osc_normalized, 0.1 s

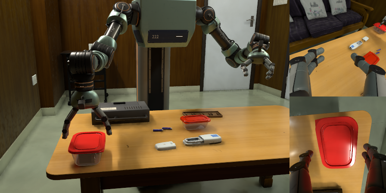R 593 -486 90, 1 1 -100, -19 -98 -1, 126, tips 0 -73 145, 12 72 146, -12 72 147. L 541 236 243, 64 -53 -56, -64 -77 0, 68, tips 0 43 146, 12 -42 147, -12 -43 147. Base. Camera 1434 -552 420, -92 30 -24, 31 95 0

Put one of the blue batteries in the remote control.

[-0.025, 0.059, -0.001, -0.001, 0.001, 0.013, -1.00, 0.000, 0.014, 0.000, 0.000, -0.015, 0.000, 0.000, -0.012, 0.000, 0.000, 0.000, 0.000, 0.000, 0.000, 0.000, -0.08, 0.000, 0.000, 0.000, 0.000, 0.000, 0.000, 0.000, 0.000, 0.000, 0.000, 0.000, 0.000]
